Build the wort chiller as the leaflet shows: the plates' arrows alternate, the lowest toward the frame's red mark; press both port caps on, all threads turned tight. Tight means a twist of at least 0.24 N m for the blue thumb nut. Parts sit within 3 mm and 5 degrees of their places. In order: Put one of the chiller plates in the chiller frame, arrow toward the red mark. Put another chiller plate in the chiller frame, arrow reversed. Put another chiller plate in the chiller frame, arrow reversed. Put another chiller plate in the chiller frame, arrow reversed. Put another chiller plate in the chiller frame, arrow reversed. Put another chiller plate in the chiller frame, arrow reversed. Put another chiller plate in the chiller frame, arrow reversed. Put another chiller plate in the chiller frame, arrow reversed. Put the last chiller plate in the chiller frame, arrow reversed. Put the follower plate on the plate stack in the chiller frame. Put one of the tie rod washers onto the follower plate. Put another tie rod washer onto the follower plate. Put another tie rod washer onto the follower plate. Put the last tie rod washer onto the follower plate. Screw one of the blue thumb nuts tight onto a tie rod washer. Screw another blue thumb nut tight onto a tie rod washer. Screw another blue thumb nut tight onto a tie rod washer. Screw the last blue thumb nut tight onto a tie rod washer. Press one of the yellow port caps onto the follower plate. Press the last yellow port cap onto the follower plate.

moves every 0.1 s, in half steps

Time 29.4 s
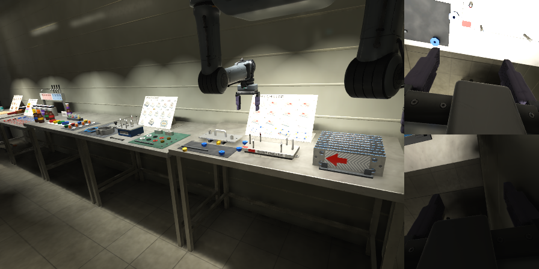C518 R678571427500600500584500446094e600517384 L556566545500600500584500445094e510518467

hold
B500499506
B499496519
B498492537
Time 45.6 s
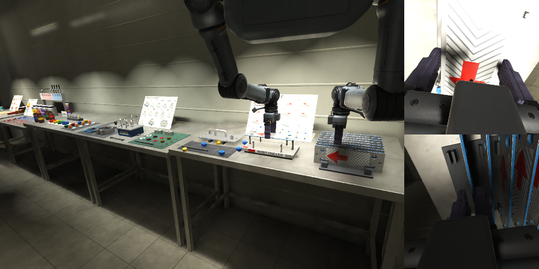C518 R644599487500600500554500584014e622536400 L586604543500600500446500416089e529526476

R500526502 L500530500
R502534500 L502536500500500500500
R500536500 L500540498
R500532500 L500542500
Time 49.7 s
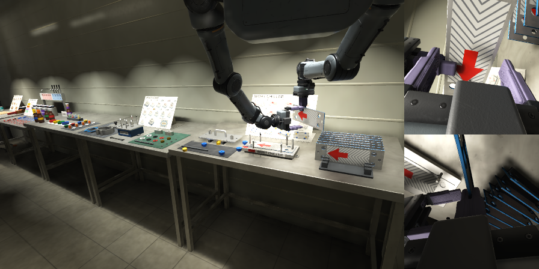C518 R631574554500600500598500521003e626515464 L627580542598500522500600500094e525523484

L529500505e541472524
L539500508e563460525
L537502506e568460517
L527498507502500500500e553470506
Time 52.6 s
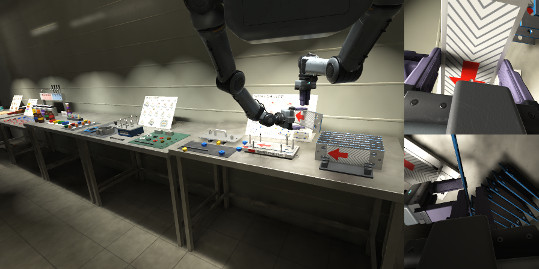C518 R632566551500600499597500524014e627517461 L630582544597511521489599497089e526523484

R515522452500480500500 L430520504493500541500e409540456
R519530435500476500500 L415526499489500549500
R521536419500470500500 L401530497488502558500
R528540406500464500500 L389532500487508568500
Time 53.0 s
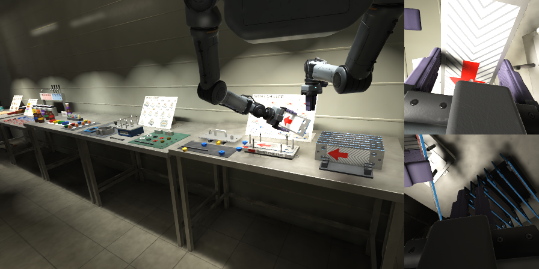C518 R636572537500600500591500542014e628526447 L611588544586547518454588490089e506529477

R531546396500460500500 L391532496490524576500
R531546396500460500500 L405528495495544577500
R531542400500462500500 L431520496500562574500
R530540406498464500500 L457512497508574570500
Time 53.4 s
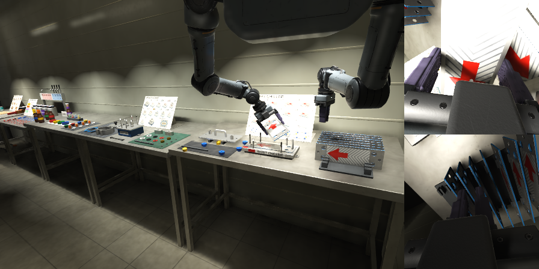C518 R642581517500600500577499564014e627534425 L592594542554584499416554503089e505518494

R527544415498468500500 L476504499517580562500e605426571
R523550419500470500500 L482500504524584556500e597438543
R517552436500476500500 L489498505525588540500e573452526
R511552458500484500500 L494496505521592524500e542468515
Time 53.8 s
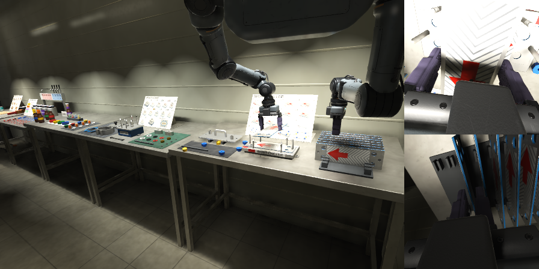C518 R648593497500600500558500582014e624536410 L586595542506600495426508567089e523505505

R506538481500492500500 L497496506513596511500
R501520492 L498498502504596504500
R500506500 L500502502500594500500
L502504502500594500500
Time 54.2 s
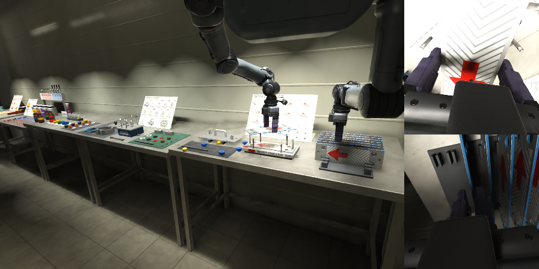C518 R649598494500600500555500584014e624536408 L585595543499600500490500600089e526501508

L500514500500590500500
L500528500500580500500
L500532500500560500500
L502524500500536500500e522492500
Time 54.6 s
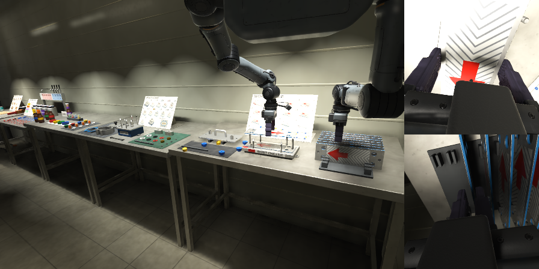C518 R649598494500600500555500584014e624536408 L585601543499600500548500588089e529499509

L500514502500518500500e516490502
hold
hold
hold
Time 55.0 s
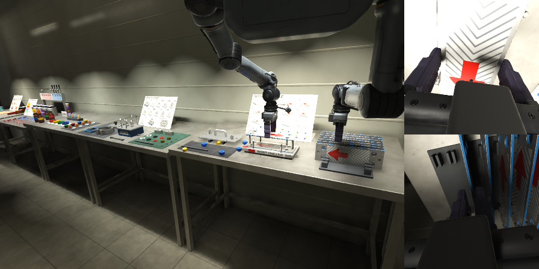C518 R649598494500600500555500584014e624536408 L585603543499600500555500584089e531497509

R500504500 L502500498498500500500
R500508498 L502504498496500498500
R500518498500498500500 L502516498e522498496
R500530500 L498528498498498500500e537500488
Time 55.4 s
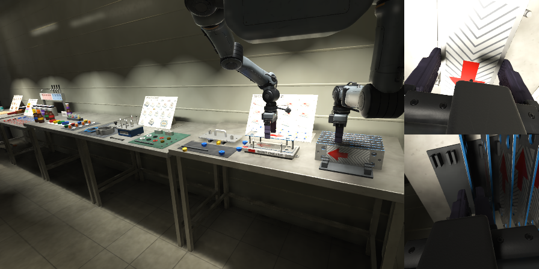C518 R649599494500600500555500584014e624536408 L586604543500600498555501584089e534497508

R500536500 L500536498e553504474
R502536500 L500542496498500500500e568508456
R502526498 L499540494e565510452
R500514498 L500526500e548510458
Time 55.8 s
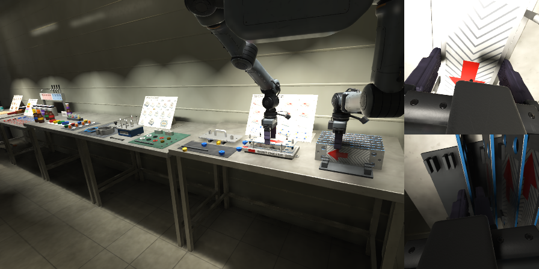C518 R649607494500600500554500584014e626536408 L585613543500600497555502584089e547498500

R498508498 L504514504502500500500e523506475
R500508500500500500486 L502514502502500500510e503504494
R500506502 L498520498500500500500e501510492
L498518498
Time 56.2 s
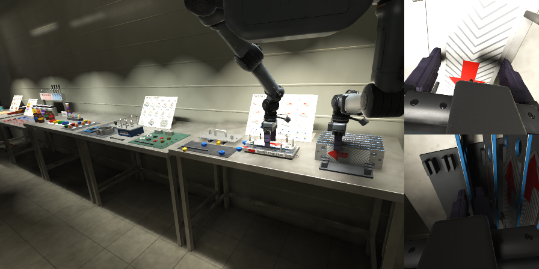C518 R649609494500600500554500584014e627536409 L585616543500600498555502584089e549500496

L500510498
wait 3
L500500500
hold
hold
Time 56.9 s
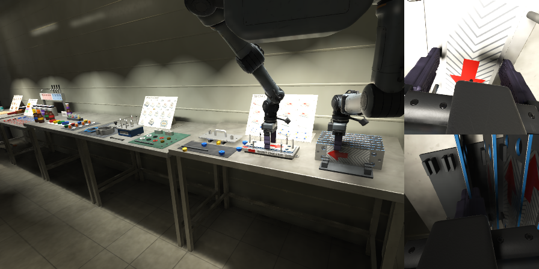C518 R649609494500600500554500584003e627536408 L585618542500600498554502584094e550501495

R500488500 L496494500500498502500e494488517
R500474500 L496478498e479470543
R500452500 L500450502498498500500e454448574
R500430502 L506430503498494498500e441438581
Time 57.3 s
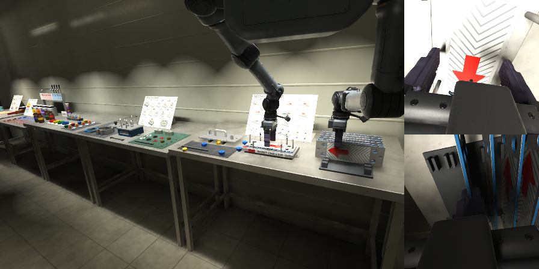C518 R649603494500600500554500584003e625536408 L585613542499600497553503585094e545495504

R498416504 L512426503500476500500e450448558
R498412504498502500500e489500505 L518436498500454500500
R496422519498508500500e500500520 L526454495500432500500
R489438544500516500500e510498539 L528472497500416500500
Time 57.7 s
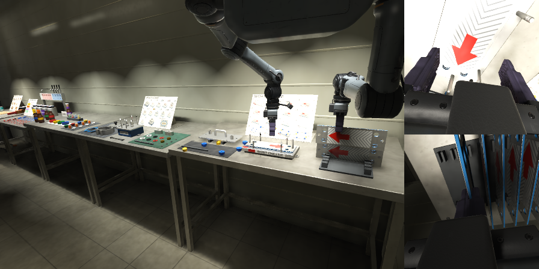C518 R648585496500600500556500583003e623536409 L589599542500600498523502597094e537487513

R480458573500526500500 L532484496498410500500
R474476593500536500500 L532488498498408500500
R470482608500540500500 L532488498498406500500
R468484612500540500500 L532490496496406496500
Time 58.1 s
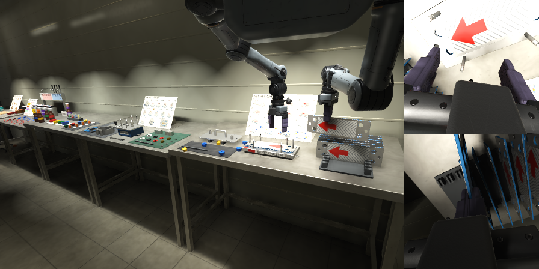C518 R643579515500600499575501566003e627534427 L596595542502600497455503589094e541489509

R466486612500540500500 L536490496487408487500
R466486610502542500500 L538490494479410476500
R469486604502538498500 L540488496476416462500
R472488594500534498500 L542488497478420448500
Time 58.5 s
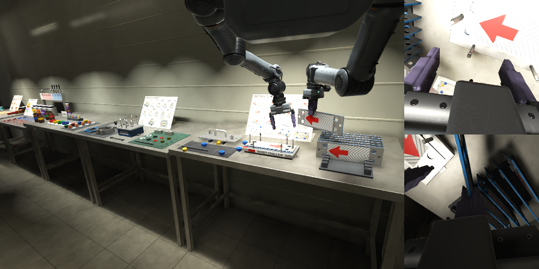C518 R636576539500600500592500540003e628525449 L605593541523597491411525539094e533494510

R476490577500530500500 L542484501485424437500
R482492558500522500500 L543480505492428432500
R490496535500514500500 L545476505500442428500
R496496517 L547472505507460423500
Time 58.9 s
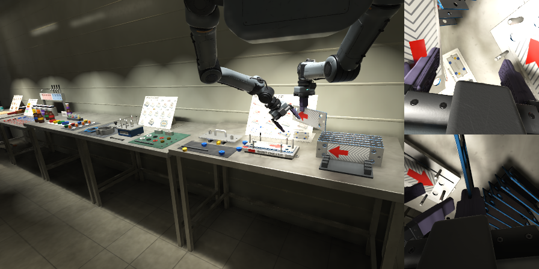C518 R631574553500600499597500523003e626515463 L614589542567573509427568491094e506512502

R500498504500502500500 L543470503511478422500
R500498502 L540470500516492424500
L536470498518498430500
L532472496517500436500
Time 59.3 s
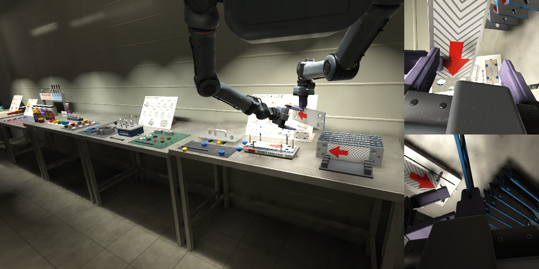C518 R631574553500600499597500522003e625514464 L622583543592532521469595492094e505522489

L522480496513500452500
L514488496509500471500
L506494497505500487500
hold
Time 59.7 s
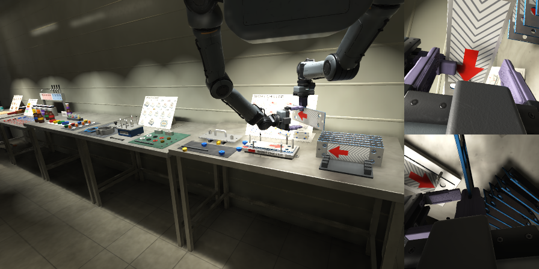C518 R631574553500600499597500522003e625514464 L626580542598500522500600500094e516524485

hold
hold
L502500500500500498500
L504502500
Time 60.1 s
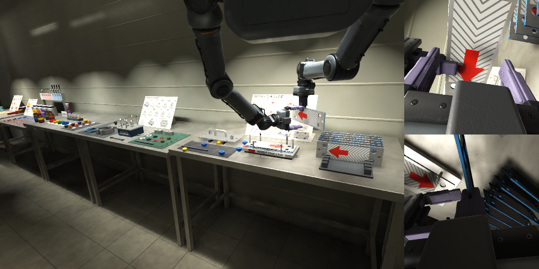C518 R631574553500600499597500522003e625515464 L626580542597500522500600500094e517524485

L514502500
L522502502500498500500
L531500505
L533500506
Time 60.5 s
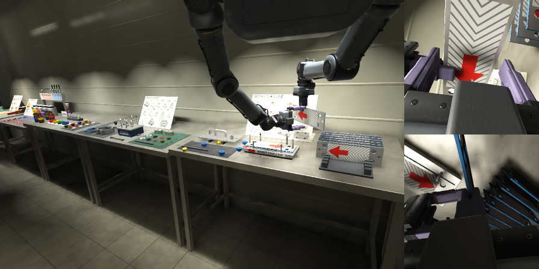C518 R631574553500600499597500522003e625515464 L630580542597499523501600500094e523523485

L527498507
L519500504
L508500503500500500500
hold
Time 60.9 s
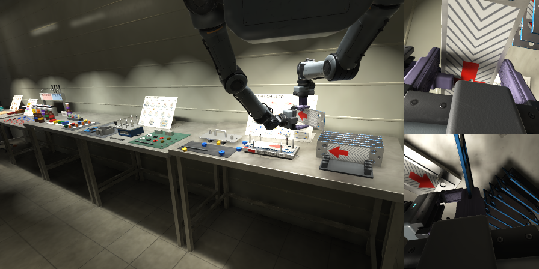C518 R631574553500600499597500522003e625515464 L635580543597499523501600500094e531520486

hold
L500500500500500500487
hold
L500500500
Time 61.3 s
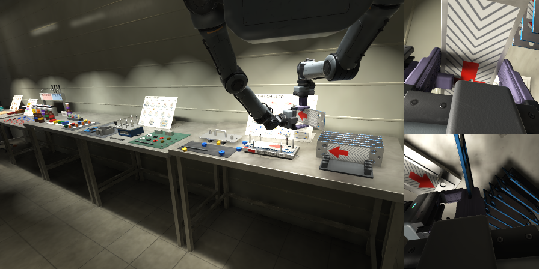C518 R631574553500600499597500522003e625515464 L635580543597499523501600500089e531520486

hold
hold
hold
R500500500500500500511
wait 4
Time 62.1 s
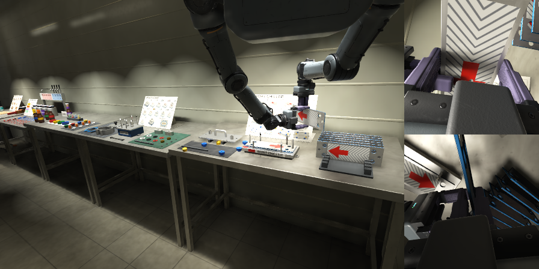C518 R631574553500600499597500522014e625515464 L635580543597499523501600500089e531520486

hold
R500490500
R500472500
R500460500
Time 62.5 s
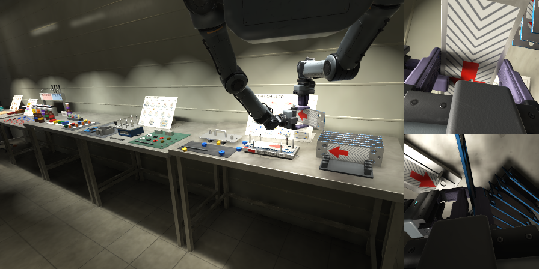C518 R631571553500600499597500522014e626515463 L635580543597499523501600500089e531520486

R502460500 L498500500500500502500
R504474496500498500500 L486506502497496508500
R506496485500494500500 L468512504494490519500
R507510475500490500500 L454516505493486525500
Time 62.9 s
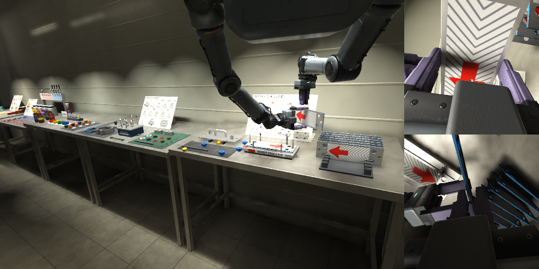C518 R632566552500600500597500524014e627516462 L632581544596507526493600498089e521523485

R514518462500484500500 L440520507488478534500
R522526449500478500500 L426522508482466540500
R527534437500474500500 L412526508479458547500
R530538424500468500500 L400530507469452550500
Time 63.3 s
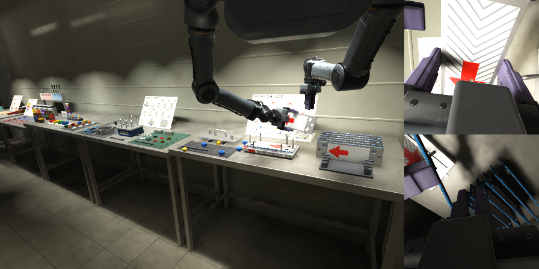C518 R636571541500600500592500539014e628524451 L615587545580539545466592480089e500527480

R537540417500464500500 L390530508462444553500
R540544407500462500500 L394530504454446553500
R541548401500460500500 L407528498445454550500
R541552401498458500500 L433524497441468549500e572508496
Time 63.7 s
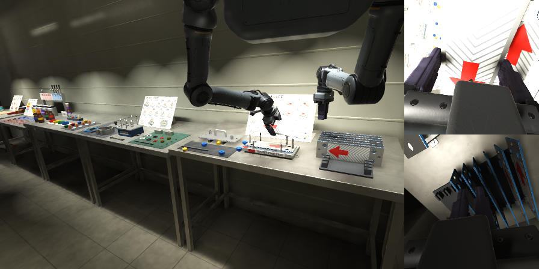C518 R645581521500600500577500564014e628532432 L592594546538580547452560436089e496529476

R540554405498458500500 L461522494437482549500e621504501
R537558419500466500500 L483528488440492543500e635486519
R529560438500474500500 L494534485449500534500
R514550464500484500500 L500530486464502522500
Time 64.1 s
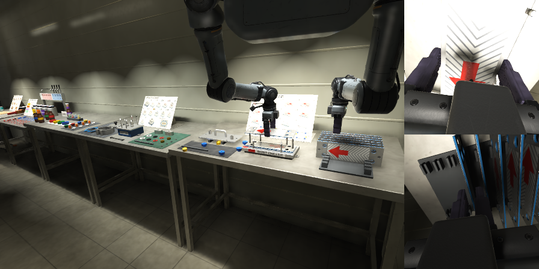C518 R653594503500600500557500582014e626536417 L585600544506599509446511416089e520526479

R504532485500494500500 L505518489479502510500
R502516496 L504510496491500505500
R500506500
L502498500
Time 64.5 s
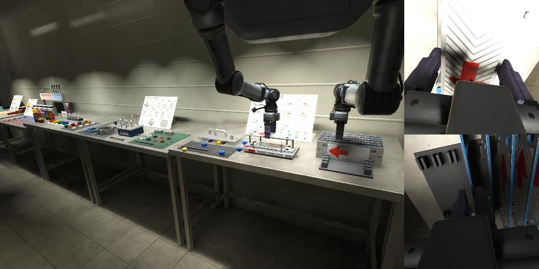C518 R654598501500600500555500584014e627536415 L586603543500600499446500416089e527523483

hold
hold
R498502500 L500502500
R498508502 L500508500502502502500
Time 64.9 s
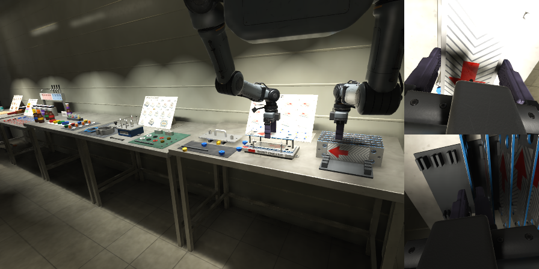C518 R653598501500600500555500584014e627536415 L586603543500600500446500416089e527523483

R500520500500498498500 L500520500
R500532500 L500536500
R500540500 L500546500
R500540502502500500486 L500548500500500500510
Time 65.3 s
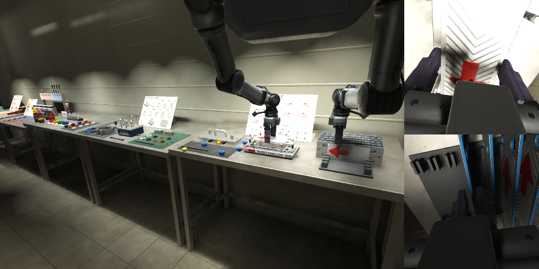C518 R653605501500600499554500584014e628536416 L586611543499600500445500416089e528521486

R502528500 L502540500
R500514498 L500526500
R500506500 L498514502
hold
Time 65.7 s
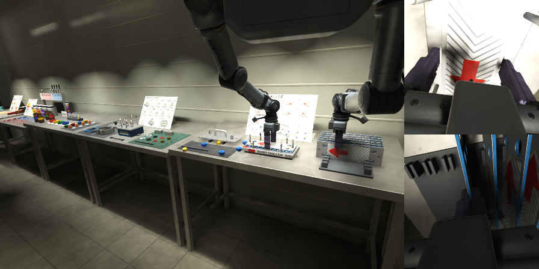C518 R653609501501600500554499584003e629536416 L586617543499600500445500416094e531518488

hold
hold
R500500500500500500500
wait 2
R500490500 L502490498
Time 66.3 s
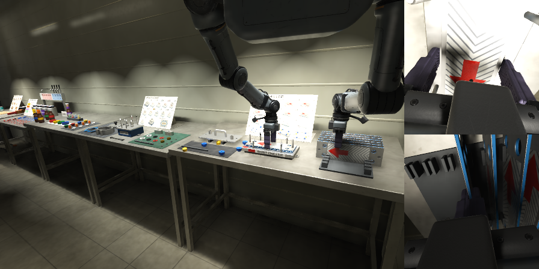C518 R653609501500600500554500584003e629536416 L586617543499600500445500417094e531518488

R500476500 L502476498
R498452500 L500454500
R500432502 L498438502
R500418502 L500436502502502500500
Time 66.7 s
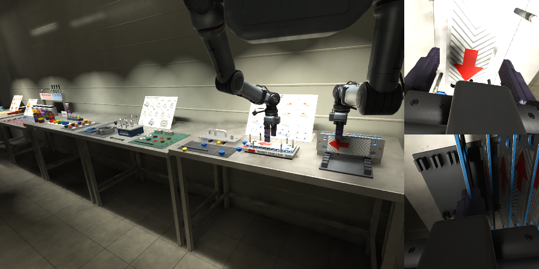C518 R653597501500600500554499584003e627536415 L586606543499600501445500417094e527522485

R500414502500502500500 L504444502506504495500
R492422515500508500500 L517460504515510488500
R484438534498514500500 L529476507526516481500
R475456563498524500500 L547480509539526468500
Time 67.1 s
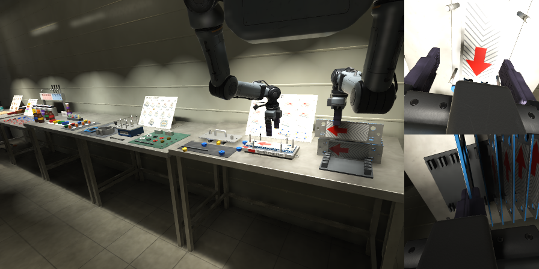C518 R651583505500600500559500581003e625536419 L589598543508599512439515422094e520526481

R467472584500534500500 L559476507547534456500
R459480597502540500500 L564474501549538448500e406510488
R457484601502544500500 L570470498546538443500e426508486
R457484603500544500500 L570468498543538437500e448504488
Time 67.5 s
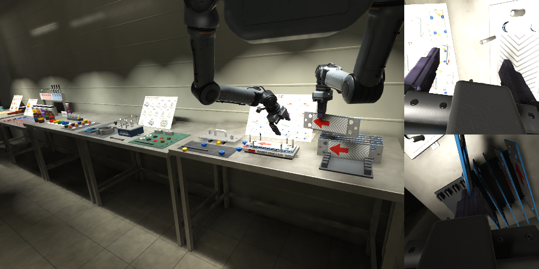C518 R642578528500600500583500556003e628531436 L606592544554575538439566457094e502528479

R457484603500542500500 L568464500539538435500e475502493
R459484599502540498500 L564464497535538434500
R464486589502538498500 L562464495529536434500
R474488569500530500500 L556466494523530437500
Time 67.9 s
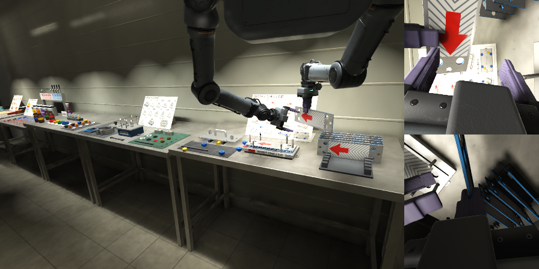C518 R633574548501600500596499529003e627521456 L619584543590530531472595490094e502528479

R481490550500520500500 L548466495518524442500
R491496525500510500500 L534474494511516456500
R495498509 L520484496507508473500
L508492497504504485500
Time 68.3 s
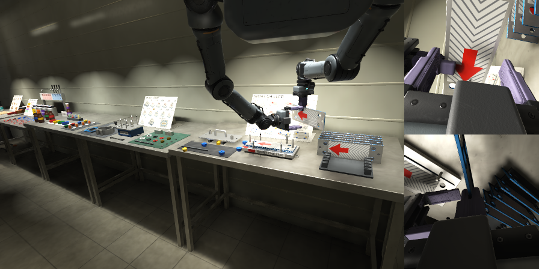C518 R631574553501600500597499523003e626515463 L626580542598501522499600500094e516525483

R500500500500500500500
hold
hold
R500498500 L502502500
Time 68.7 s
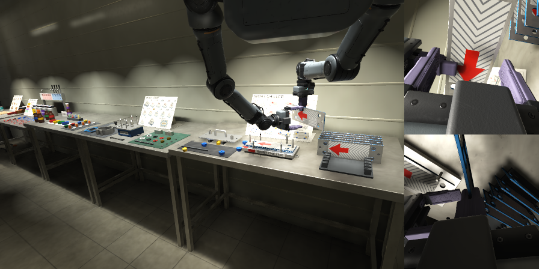C518 R631574553501600500597499523003e626515463 L626579542598499522501600500094e518524484

L506502499500498500500
L514502502500496500500
L523504504
L531500507
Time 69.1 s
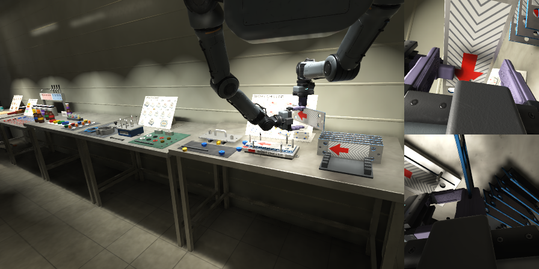C518 R631574553501600500597499523003e626515463 L629580542597499523501600500094e522524484

L533498508
L527500505
L517502504
L508500503
